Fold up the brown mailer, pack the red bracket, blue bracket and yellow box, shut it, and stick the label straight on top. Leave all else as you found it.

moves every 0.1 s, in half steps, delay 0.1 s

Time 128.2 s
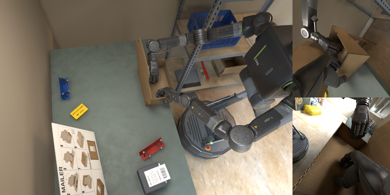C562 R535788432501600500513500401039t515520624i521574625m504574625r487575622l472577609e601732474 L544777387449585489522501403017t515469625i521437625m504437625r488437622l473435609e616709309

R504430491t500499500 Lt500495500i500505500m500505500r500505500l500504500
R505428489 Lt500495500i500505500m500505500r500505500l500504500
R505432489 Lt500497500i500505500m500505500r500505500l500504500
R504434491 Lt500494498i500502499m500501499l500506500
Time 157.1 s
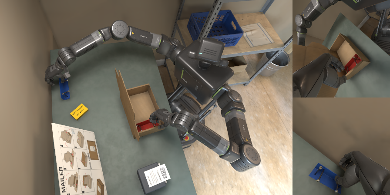C562 R390771404501600500404500472034t515522624i521570626m504572625r487572622l472574609e478713456 L534751338472593477535488407019t515470624i521437625m504437626r488436622l473434609e620717290

R498546499500502493500t500500501m499500500
R503540500500502493500t500505499i500497499m500499500
R507534500502502491500t500501500i500500499m500498500
R510530500504500491500t500503499i500499500m500499500
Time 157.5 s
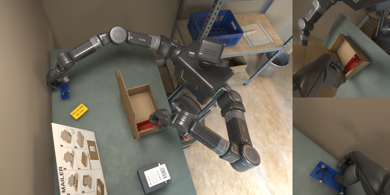C562 R390780404506600501404506473026t515526624i521566625m504569625r487567622l472569609e477719452 L534751338472593477535488407019t515470624i521437625m504437626r488436622l473434609e620717290

R510530503504500491500t500506499i500497500m500499500
R509518502t500501500i500501500
Rt500498501i500502500
hold
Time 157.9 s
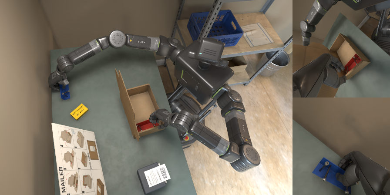C562 R391786404512599503404512474020t515531623i521564625m504567625r487567622l472569609e476722449 L534751338472593477535488407019t515470624i521437625m504437626r488436622l473434609e620717290

R502496501500500500500
hold
R503498500
Rt500506500i500496500m500496500r500495500l500494500
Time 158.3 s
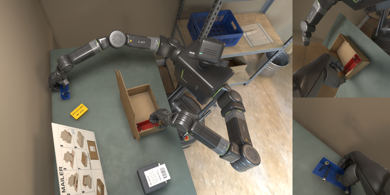C562 R391786404512599503404512474024t515527625i521566625m504567625r487567622l472569609e476723449 L534751338472593477535488407019t515470624i521437625m504437626r488436622l473434609e620717290

hold
Ri500496500m500496500r500495500l500494500
Rt500505500i500496500m500496500r500495500l501494500
Rt500505500i500496500m500496500r500495500l500494500
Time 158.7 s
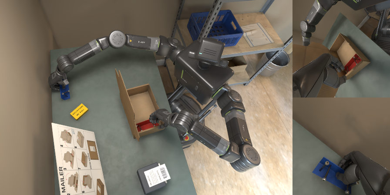C562 R391786404512599503404512474015t515533625i521562625m504563625r487562622l472563610e476722449 L534751338472593477535488407019t515470624i521437625m504437626r488436622l473434609e620717290

Rt500505500i500496500m500495500r500495500l500494500
Rt500505500i500495500m500495500r500500499l500494500
Rt500500499i500495500m500495500r500501500
Rt500503499i500499500m500499500r500499500l501499500
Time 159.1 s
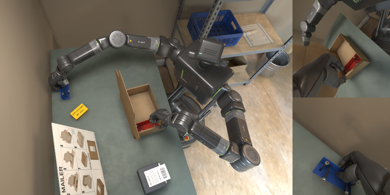C562 R391786404512599503404512474006t515537625i521558626m504558625r487558622l472556610e476722449 L534751338472593477535488407019t515470624i521437625m504437626r488436622l473434609e620717290

Rt501511496i500497498m500499498r500499500
Rt502520493i499494497m500498498r501497499
Rt502523491i499491496m500495497r501497499
R503490500t502520492i499490496
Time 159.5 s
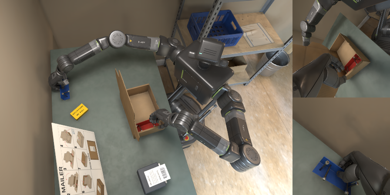C562 R391786404512599503404512474004t515538624i521557625m504558625r487558622l473554610e476722449 L534751338472593477535488407019t515470624i521437625m504437626r488436622l473434609e620717290

R503482500t502519493i500489496
R504460501m501494498
R509432502m501495498
R516410505
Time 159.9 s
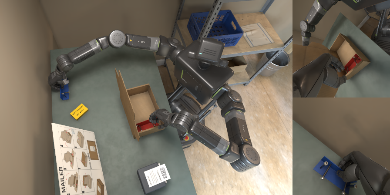C562 R391784404512599503404512474003t516539624i521557625m504556624r488556621l473554610e476721449 L534751338472593477535488407019t515470624i521437625m504437626r488436622l473434609e620717290

R525400506
R536402509
R545410510
R540432510
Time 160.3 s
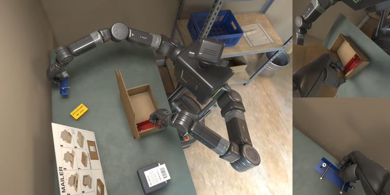C562 R395767405511599503404512474003t516539625i522557625m504557625r488556621l473554610e479711454 L534751338472593477535488407019t515470624i521437625m504437626r488436622l473434609e621717290

R524462505
hold
hold
R503496500
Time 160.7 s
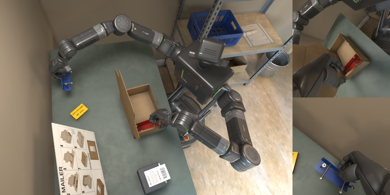C562 R400759407511599503404512474003t516539625i522557625m504557625r488556621l473554610e481706459 L534751338472593477535488407019t515470624i521437625m504437626r488436622l473434609e620717290

R509494502500498500500
R535492513500486500500
R562492523500470500500
R582490533500460500500
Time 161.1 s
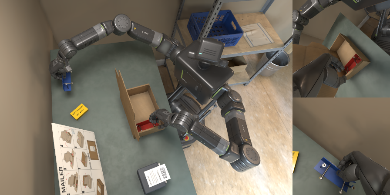C562 R401759407512599504405512471003t516539625i522558625m504557625r488556621l473554610e481705461 L534751338472593477535488407019t515470624i521437625m504437626r488436622l473434609e620717290

R586490531500458500500
R586490528500460500500
R584492527501460498500t500519492
R585492530500460497500
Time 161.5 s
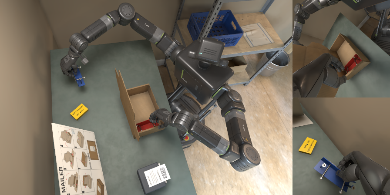C562 R417758413509599506416511447003t516539625i522558625m504557625r488556621l473554610e486705481 L534751338472593477535488407019t515470624i521437625m504437626r488436622l473434609e620717290

R584492531500460497500
R585490533500460500500
R584490531501460498500
R585490530501460498500
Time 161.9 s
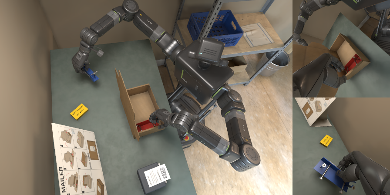C562 R432757419508599509433512427003t516539624i522558625m504557625r488556621l473554610e491711496 L534751338472593477535488407019t515470624i521437625m504437626r488436622l473434609e620717290

R583492529501460498500
R585492530501460498500
R586492531501458498500
R588490529500458497500
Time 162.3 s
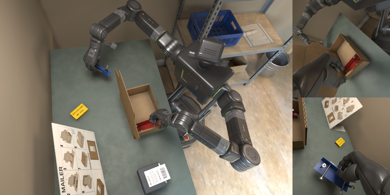C562 R448756425505599511455512412003t516539624i522558625m504557625r488556621l473554610e496722506 L534751338472593477535488407019t515470624i521437625m504437626r488436622l473434609e620717290

R587492524501460498500
R589492518501460498500
R592494513501460498500
R597494507501460498500
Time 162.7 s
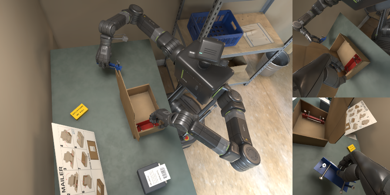C562 R464756430502599512480512403003t516539624i522558625m504557625r488556621l473554610e499733512 L534751338472593477535488407019t515470624i521437625m504437626r488436622l473434609e620717290

R598494502501460498500i499488495r499500500
R601494495501460498500
R602496486501460498500
R602496468501462498500
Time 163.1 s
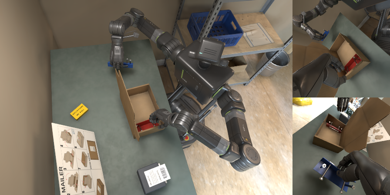C562 R483755431498599512507512401003t516539624i522557625m504557625r487556621l473554610e500740513 L534751338472593477535488407019t515470624i521437625m504437626r488436622l473434609e620717290

R597496449501464498500
R579496426501474498500
R560496408500484497500e481366451
R541494394500494497500e477358426
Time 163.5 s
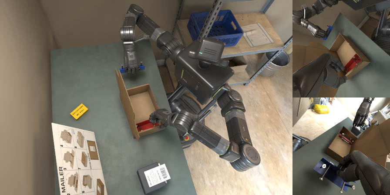C562 R500755423495599512530513406003t516539624i522557625m504557625r487556621l473554610e499729511 L534751338472593477535488407019t515470624i521437625m504437626r488436622l473434609e620717290

R528496387
R524494383
R521498387
R515514409
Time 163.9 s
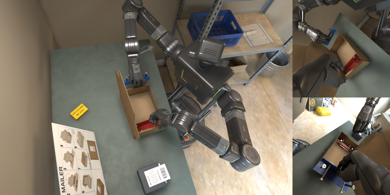C562 R507755402496599512533513407003t516539624i522557625m504557625r487556621l473554610e495703495 L534751338472593477535488407019t515470624i521437625m504437626r488436622l473434609e620717290

R504536434
R500554463
R500562480
R500568493
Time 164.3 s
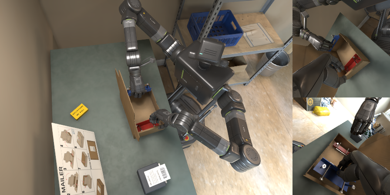C562 R509761388496599512533513407003t516539624i522557625m504557625r487556621l473554610e492694480 L534751338472593477535488407019t515470624i521437625m504437626r488436622l473434609e620717290

R500574497
R500574500 L502498501
R502572501
R502550501
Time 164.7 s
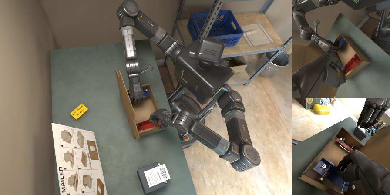C562 R509776387496599511533512406003t516539624i522557625m504557625r487556621l473554610e489697475 L534751338472593477535488407019t515470624i521437625m504437626r488436622l473434609e620717290

R503530502
R503514500
R503514502
R500510503
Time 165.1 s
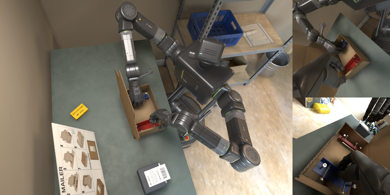C562 R509783387496599511533512406003t515540624i522557625m504557625r487557621l473554610e487698472 L534751338472593477535488407019t515470624i521437625m504437626r488436622l473434609e620717290

Rt501517493i498487495r501497499
hold
hold
Rt500508497i500492497m500496498r500499500
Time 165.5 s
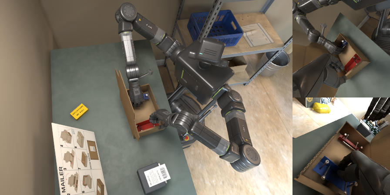C562 R509785387496599511533512406003t515541624i521559626m504558625r487557622l473554610e487698471 L534751338472593477535488407019t515470624i521437625m504437626r488436622l473434609e620717290

Rt501500500i501500500m500499500r499500500
R502498501t500499500i501501500m500501500r500501500l500501500
R502496501t500498500i500501500m500502500r500502500l500502500
Rt500498500i500502500m500502500r500503500l500503500
R502494501t500498500i500502500m500503500r500503500l500504500
R502494501t500493500i500504499m500504499r500505500l500508500
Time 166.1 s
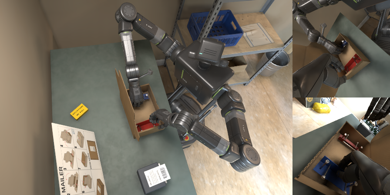C562 R509784387496599511533512406008t515538624i521562626m504561626r487560622l473557610e487698471 L534751338472593477535488407019t515470624i521437625m504437626r488436622l473434609e620717290

R502488501m500502499l500508500
R502462501t500495501i500501500
R500430500i500499500
R502410501t500498500
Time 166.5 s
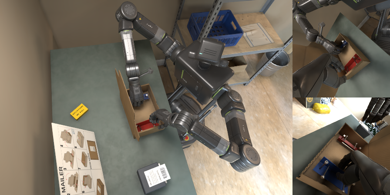C562 R509780387496599511533512406018t515531624i521565625m504564625r487564622l473565610e488697472 L534751338472593477535488407019t515470624i521437625m504437626r488436622l473434609e620717290

R502408501
R502410501
R501414498
R503440500
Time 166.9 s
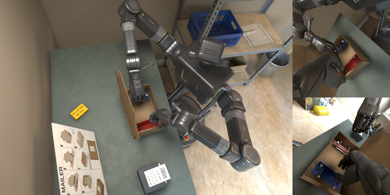C562 R509763387496599511533512406019t515530624i521564625m504564625r487564622l473566610e491695478 L534751338472593477535488407019t515470624i521437625m504437626r488436622l473434609e620717290

hold
R502496501
hold
hold
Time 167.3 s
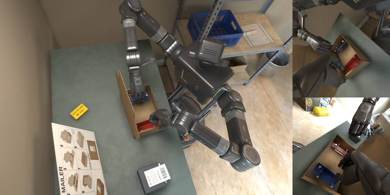C562 R509757387496599511533512406019t515530624i521564625m504564625r487564622l473566610e492693479 L534751338472593477535488407019t515470624i521437625m504437626r488436622l473434609e620717290

hold
hold
R500500503
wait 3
R495498544t500496500i500504500m500504500r501504500l500504500
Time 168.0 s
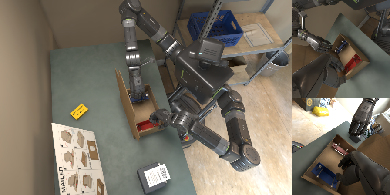C562 R508758387496599511533512406019t515530624i521564625m504564625r487564622l473566610e492694480 L534751338472593477535488407019t515470624i521437625m504437626r488436622l473434609e620717290

R488498588t500490500i500509500m500509500r501510500l500509500
R482496616t500486500i500514500m500514500r501510500l500512500
R481496617t500483500i500516500m500515500r500514500l500515500
R479498616t500483500i500517500m500516500r500516500l500515499
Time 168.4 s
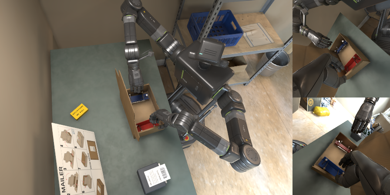C562 R506758400496599511533512406037t515521624i521573625m504573625r488573622l473574610e494703494 L534751338472593477535488407019t515470624i521437625m504437626r488436622l473434609e620717290

R477498612502498501500t500482500i500517500m500517500r500519500l500515497
R464498607500496503500t500488500
R446498597498492506500
R420498575493488510500
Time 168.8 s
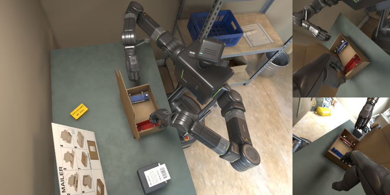C562 R501757422495599510534511406079t515500624i521594625m504593625r488594622l473593608e499730511 L534751338472593477535488407019t515470624i521437625m504437626r488436622l473434609e620717290

R403496551491486513500l500501500
R393496528489484515500
R391498510489482515500l500502499
R390498491487482515500
